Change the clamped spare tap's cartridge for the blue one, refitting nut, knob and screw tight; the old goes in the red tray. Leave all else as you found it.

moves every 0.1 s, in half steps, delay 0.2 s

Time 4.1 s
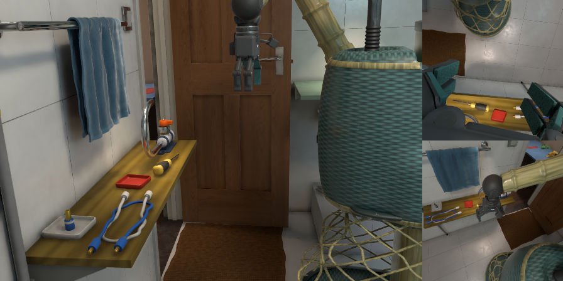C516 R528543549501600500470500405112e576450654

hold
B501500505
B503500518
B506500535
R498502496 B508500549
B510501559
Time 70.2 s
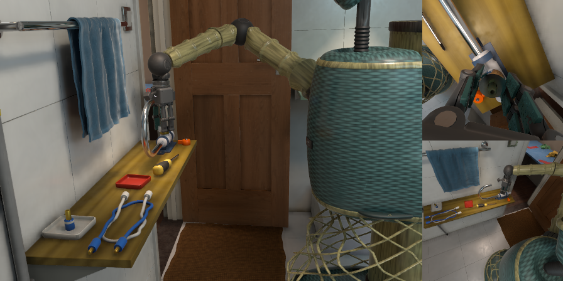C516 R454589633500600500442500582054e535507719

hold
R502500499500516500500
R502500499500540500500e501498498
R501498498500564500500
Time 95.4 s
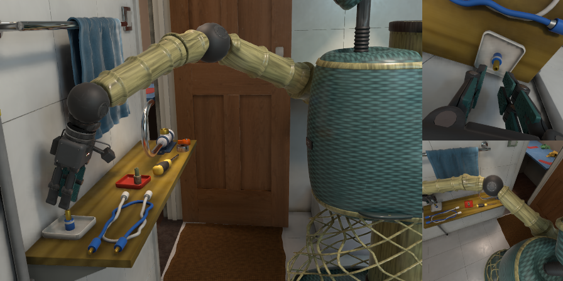C516 R415590470464593504489500401032e501511567

R496506501
R494514500
R494526500
R496532499
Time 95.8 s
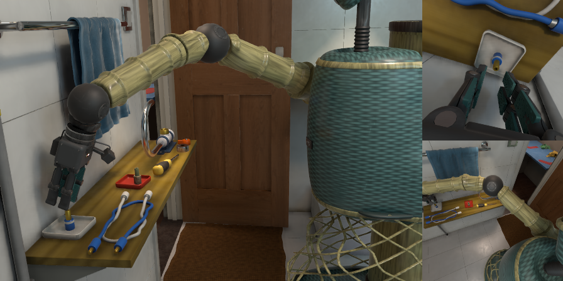C516 R415591470463593504489501401032e501513567

R498526501
R500516500
R501506502
hold
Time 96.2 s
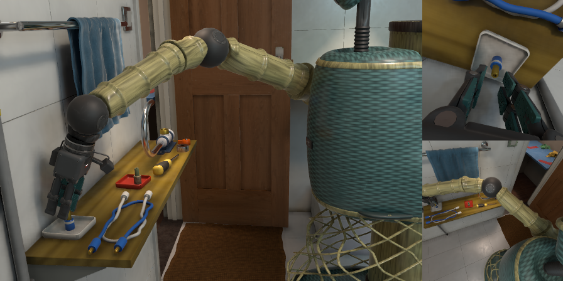C516 R414597470463593504489501401032e500515566

R500500500
R500500500498500501468
hold
R500498500
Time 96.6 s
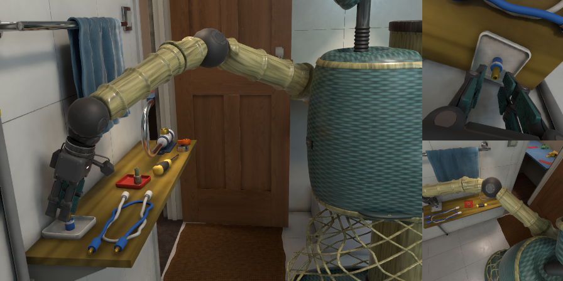C516 R414597470463593504489500401032e500515566

hold
hold
hold
hold
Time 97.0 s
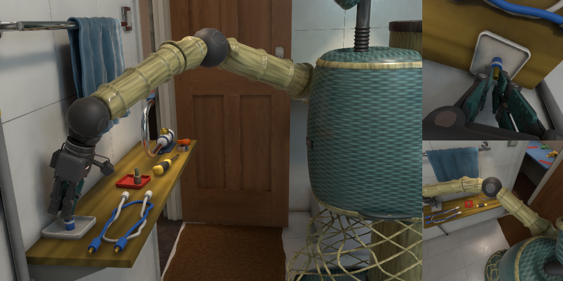C516 R414597470463593504489500401011e500515566

R504490499
R509480502
R520470511500498500500e504470522
R531466522500494500500e503452541
R550470542500486500500e506430563
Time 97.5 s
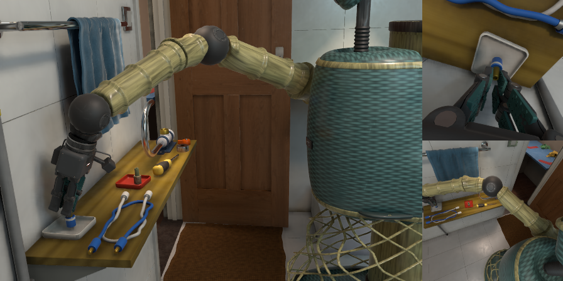C516 R416594471463593503490500401011e501511568

R563480561502482499500e506420586
R569488574501478498500
R569490580501476496500
R566492583501476498500
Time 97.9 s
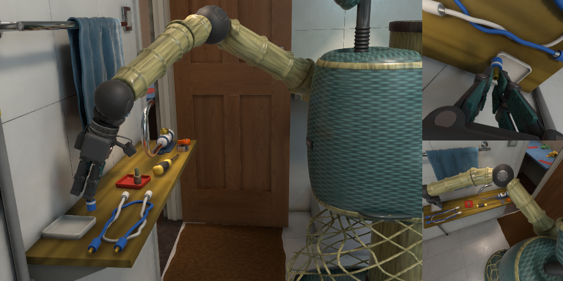C516 R427589481461592500501500400011e502499580

R564490585501474498500e510450605
R561492589501474498500e508460614
R556492592501474496500e510466614
R554490593501474498500e514472613
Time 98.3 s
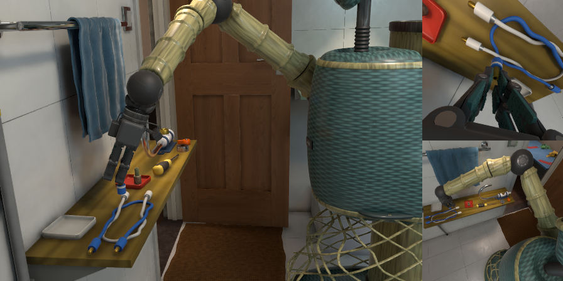C516 R443587502462592491523500403011e506481609

R552492593501472498500e515480616
R548492594501472498500e516488620
R543490598501472498500e515496625
R539490599501472498500e518504626
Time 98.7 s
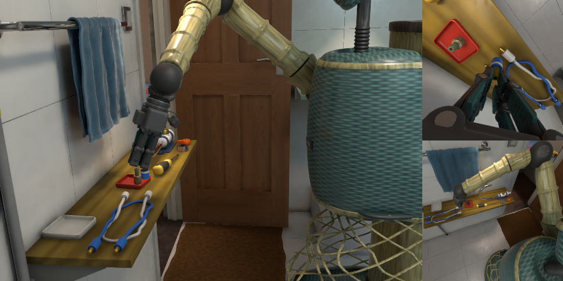C516 R453585520465592485540500408011e509477627

R535492600501470498500e521512629
R531492601500470500500e524524633
R527490600500472500500e526532634
R521490602501472498500e530540631
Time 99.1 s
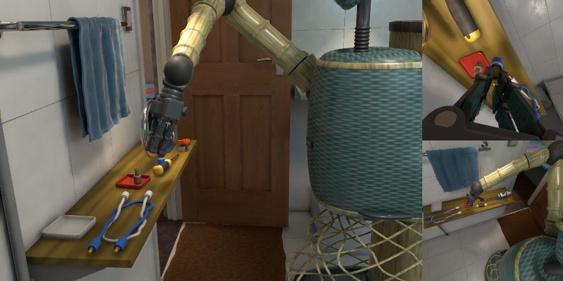C516 R462582545470592477561500421011e515478663

R514490604501470498500e533550630
R510492605502470499500e539556626
R506492607502470499500e543562621
R501490606502472499500e545564612
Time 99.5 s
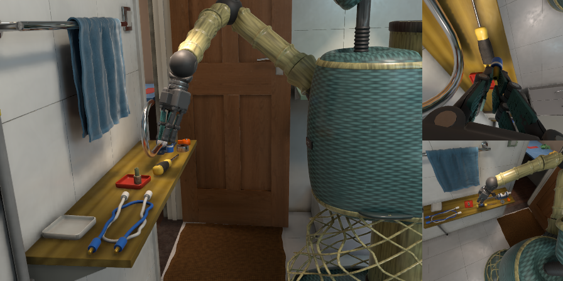C516 R465580565475592471575500434011e520485684

R495490606502472499500e547566603
R491492607502470499500e548568592
R487492606501470498500e549566584
R482492605501472498500e545562570
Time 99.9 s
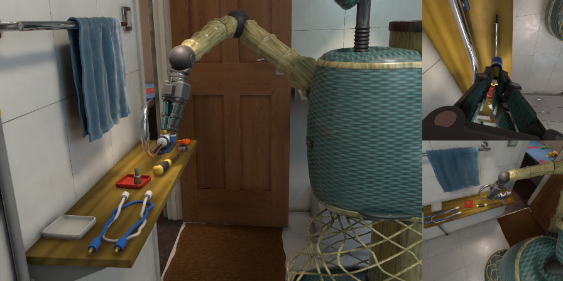C516 R465577588481592467588500452011e530499710

R478490604502472499500e543558561
R471490602502472499500e538552552
R466492599502474499500e528544538
R469500586502478499500
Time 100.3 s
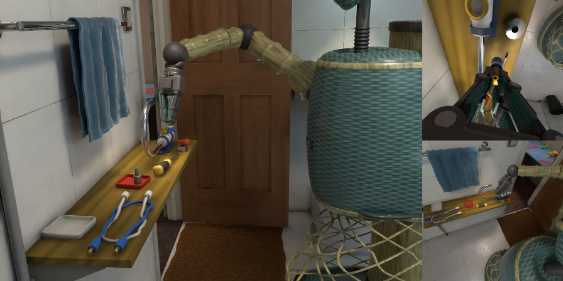C516 R461575614491592463597500475011e543516729

R472506568502482499500
R481508543502490499500
R491508519502496499500
R497506505
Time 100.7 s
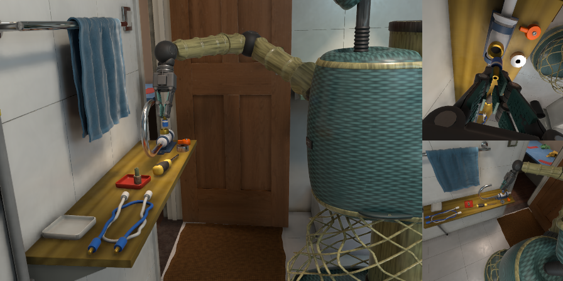C516 R455575629496593462599500488011e546522733

R498502501
hold
hold
R500502500
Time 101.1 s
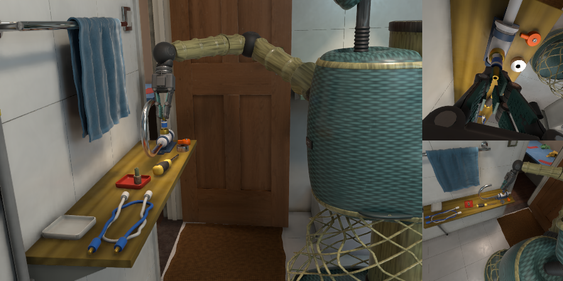C516 R455576630496593463599500489011e546522733

R500506500
R499510498
R499512498
R499512498
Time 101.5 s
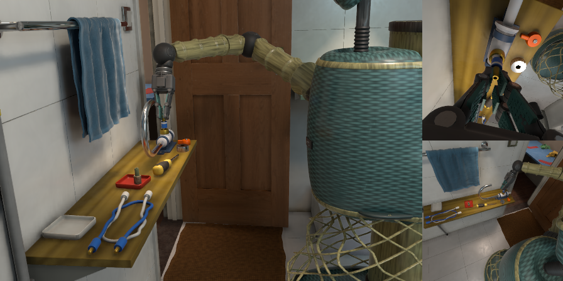C516 R454578630496593463599500489011e546522733

R500510500
R500506500
R500508500
hold
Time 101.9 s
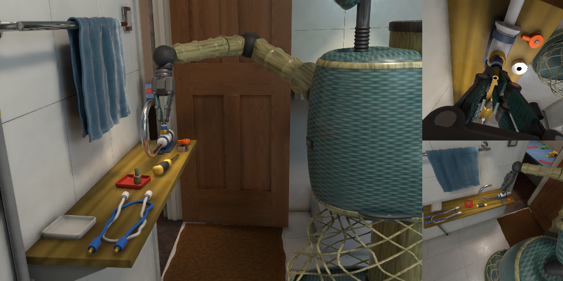C516 R454579630496593463599500489011e546523733

hold
R500512500
R500516500
R502522499
R501532498
R501536498
R501536496
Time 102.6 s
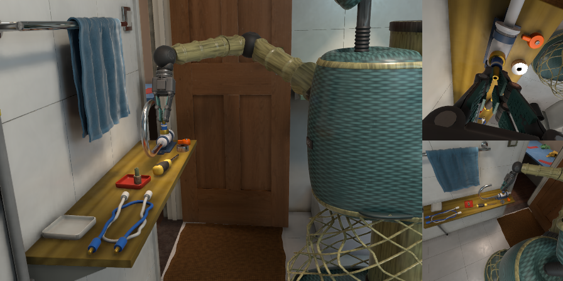C516 R454581630495593463599501489011e546523733

R501530496
hold
R501514498
R501508498e499512502
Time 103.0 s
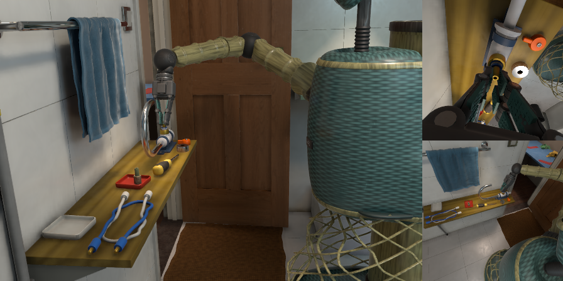C516 R454583630495593464599501489011e545523733

R501502498
R502498499
R502496499
hold
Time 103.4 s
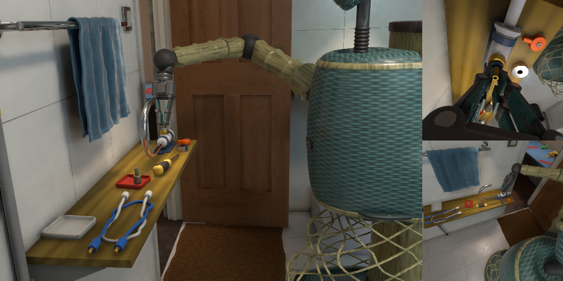C516 R454583630496593463599500489011e545524733

R502496499
hold
hold
R502500499
R502504499500500500521
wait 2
R499500498
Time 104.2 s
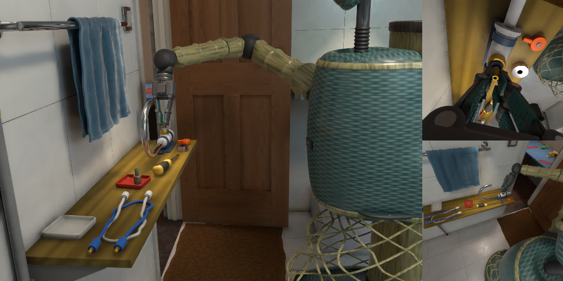C516 R454583630496593463599500489028e546524734

R499498498
R499490498
R502482499500498500500
R508474498502486499500
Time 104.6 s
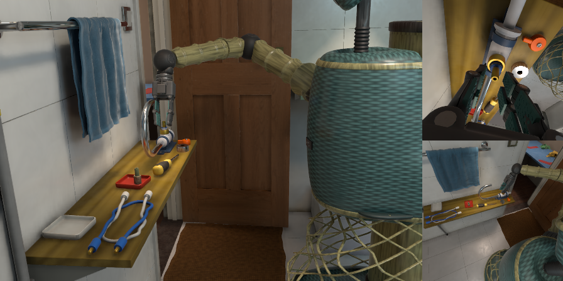C516 R454583630496593463599500489032e545524733

R513470496508470500500
R523480493515446502500
R533494491520424505500e468484476
R537504489521408508500e466488475
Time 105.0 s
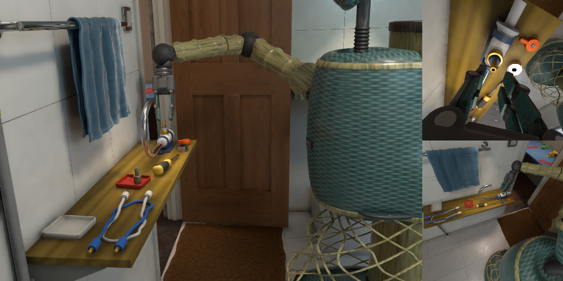C516 R457577629503595468599501513032e543521731

R534512488522402510528e468488474
R532516489521400515500e475492480
R530522487518402518500e484498488
R528532488511412518500
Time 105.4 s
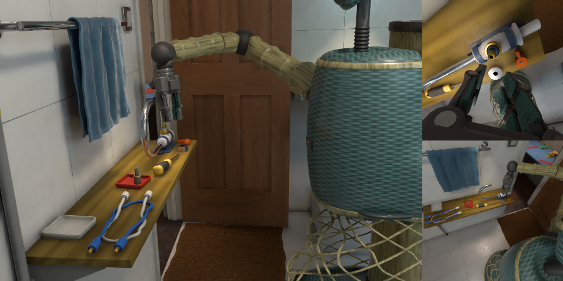C516 R465580627510599490565501576053e537519726

R525544486507426517500
R522558483503452512500
R518566482502476506500e488522501
R511556487501490502500e487520499
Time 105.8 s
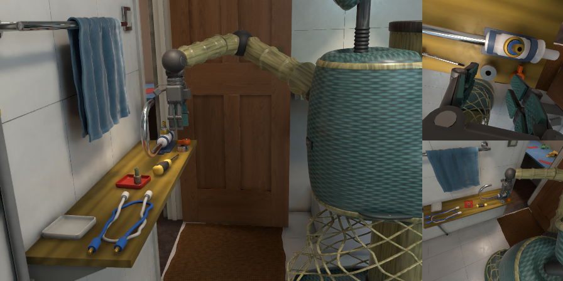C516 R471589624501600500515500599060e535521726

R504536493e492514500
R503518495500500500500
hold
hold
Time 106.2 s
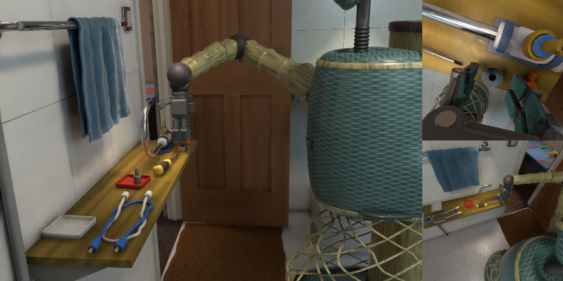C516 R472598622500600500511500599060e533524725

hold
R500506500
R500514500
R500524500
R500530500
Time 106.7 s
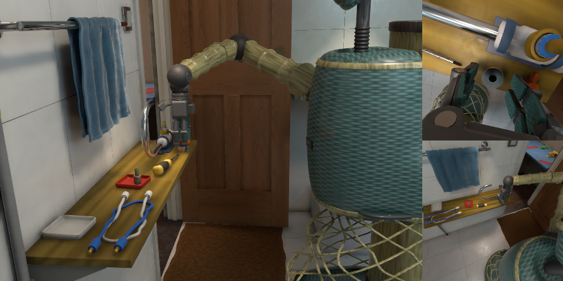C516 R472600622500600500511500599060e533524725

R500526500
R500516500
R499508498
R499502498
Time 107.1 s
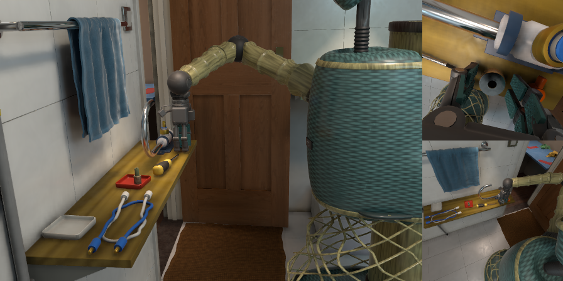C516 R472605622500600500511500599060e532526725

hold
R500498500500500500460
R500498500500500500460
R500500500500500500460
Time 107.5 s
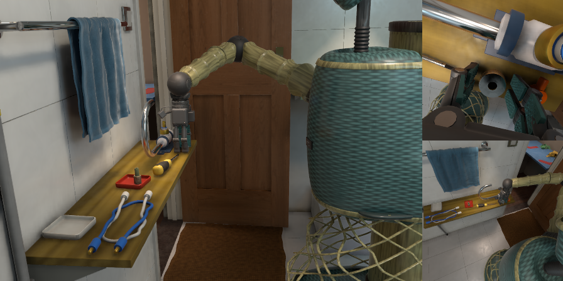C516 R472606622500600500511500599060e532526725

R502500499500500500460
R502500499500500500490
R499500498500500500490
R499500498500500500490
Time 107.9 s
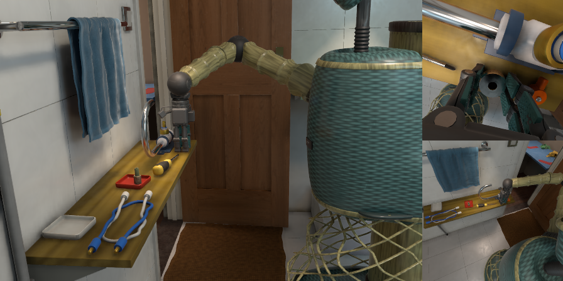C516 R472606622500600500511500599042e532526725

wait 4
R500490500
R500478500
R496456501e507492504
R491438505
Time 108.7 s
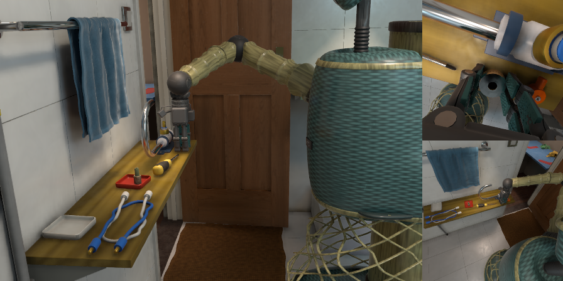C516 R472604622500600500511500599042e532526725

R482424511
R475414515500498500500
R468414518500486500500e510478497
R462424521502470499500e501488496
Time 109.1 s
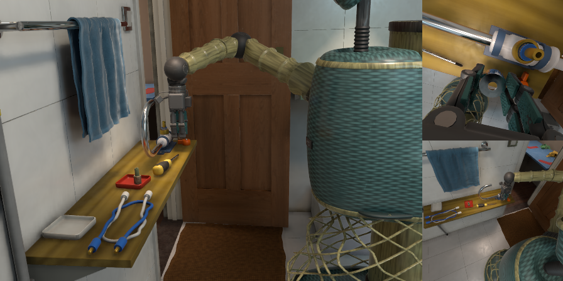C516 R468587625500600499510501599042e535520726

R457446525502448499500e497498497
R457466525501430502500e493508498
R462490521501428502500
R470510519502438501500
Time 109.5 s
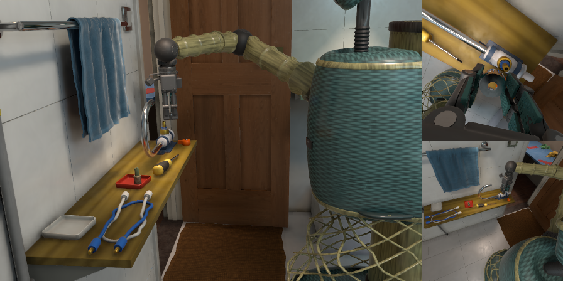C516 R459575630500600499473501596042e535520725

R482516509502460499500
R493512504500482500500
R498508501501492502500
R500502500
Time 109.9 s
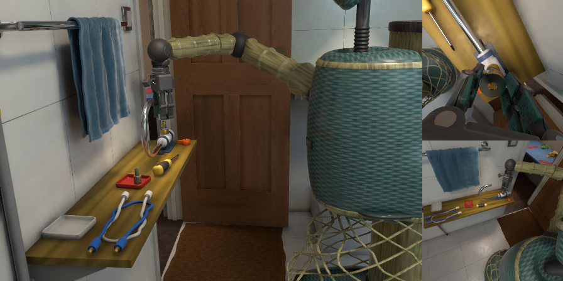C516 R455577633501600500444500583042e533521725

R499498498500500500500
hold
R502500499
R502504499
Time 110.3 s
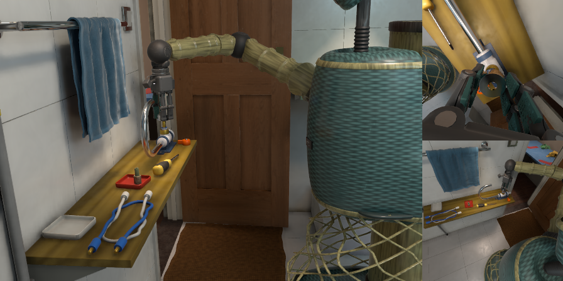C516 R454578633500600500443500582042e533522725

R500510500
R499518498
R501526498
R502530499
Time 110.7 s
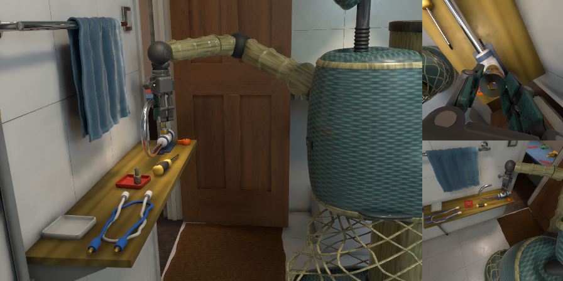C516 R454579633500600500443500582042e533522725

R500528500e497516505
R499524498
R501522498
R501514498
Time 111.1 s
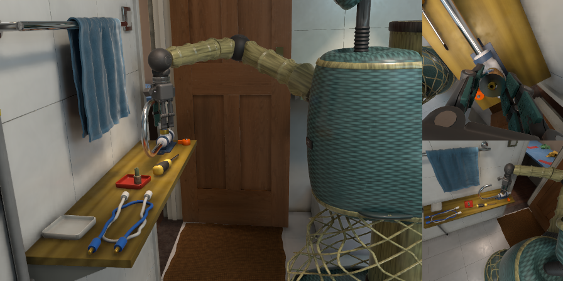C516 R454587633500600500443500582042e532525726

R502506499
R502504499
R502504499500504500500
R502504499500524500500
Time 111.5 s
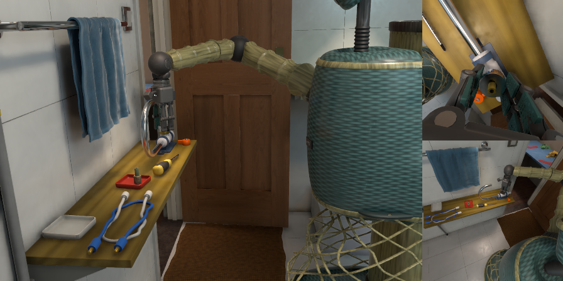C516 R454588633500600500443500582042e532526726

R502504499500548500500
R502504499500574500500e502496499
R502506499500592500500
R501506498498598501500
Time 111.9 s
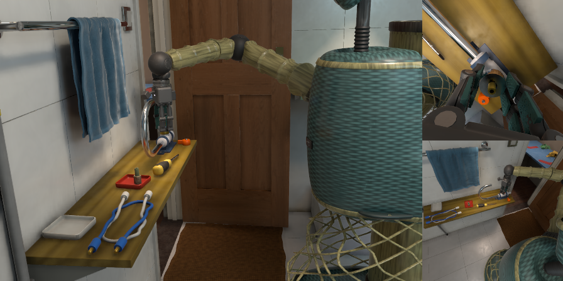C516 R454588633500600500466500594042e532525725

R501506498498600501500e504490499
R501506498498600501500
R501506498498602501500e504490499
R501506498498604501500
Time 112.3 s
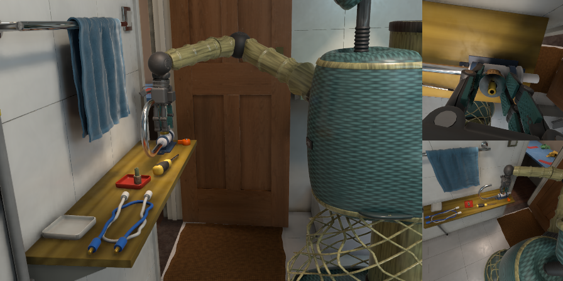C516 R454588633500600500538500592042e533522724

R501506498498604501500e503488497
R501508498498606501500
R501508498498606501500e503490497
R501508498498604501500e506488498
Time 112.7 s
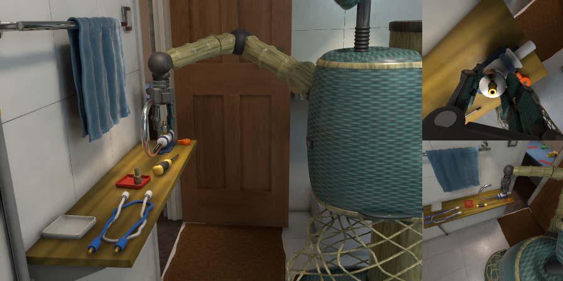C516 R454588633500600500596499529042e533517723

R501508498499604502500e505484496
R501508498499606502500e505484494
R501508498499604502500e505484494
R501508496499604502500e505482494
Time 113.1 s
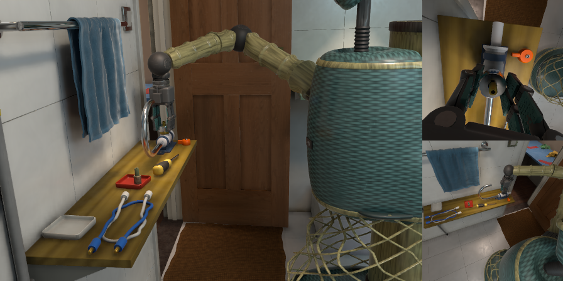C516 R454588633501600500587499452042e534513722

R501508496499604502500e504480493
R501508496499606502500e505478490
R501510498500604500500e505478490
R501510496500604500500e502476487
